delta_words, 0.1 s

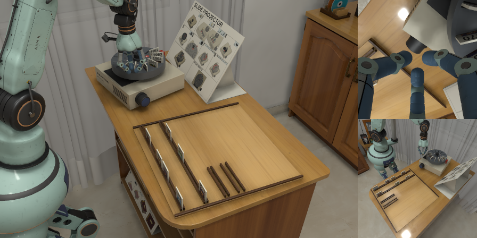R -172 737 1257, 4 100 -1, 72 -2 69, 16, tips 0 -16 147, 14 8 146, -14 8 147. Base. Camera 918, 0 61 79, 100 0 0

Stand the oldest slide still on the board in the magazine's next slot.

R right 16 down 10 near 50 ccw 5 open 1t500500500i500500500m500500500
